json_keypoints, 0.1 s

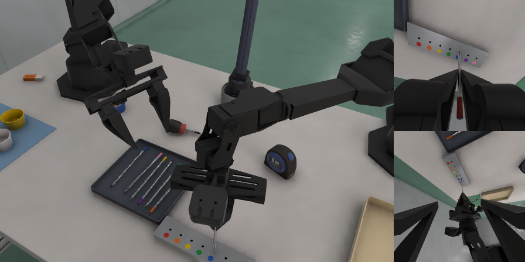R 430 -58 214, 34 61 -71, -87 50 1, 66. L 501 92 110, 20 4 -98, -13 99 2, 4. Camera 841 185 637, -70 -26 -66, -35 94 0
{"right": {"points": [389.4, -131.6, 299.4, 467.5, -79.3, 213.3, 392.8, -36.5, 214.5]}, "left": {"points": [477.3, 86.4, 227.6, 499.8, 103.2, 110.3, 502.9, 79.9, 109.9]}}

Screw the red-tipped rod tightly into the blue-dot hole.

{"right": {"points": [389.5, -131.5, 299.4, 467.4, -79.2, 213.2, 392.9, -36.5, 214.5]}, "left": {"points": [477.7, 95.8, 227.6, 504.0, 100.1, 110.1, 498.4, 80.9, 109.9]}}
